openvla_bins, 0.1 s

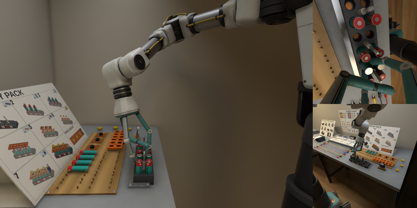R -60 177 561, 23 97 0, 76 -18 -63, 49, tips 0 53 154, 17 9 200, -18 10 200. Base. Camera 351, 5 -98 -21

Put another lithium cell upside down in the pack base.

128 128 128 128 128 128 71 128 128 128 128 128 128 128 128 128 128 128 128
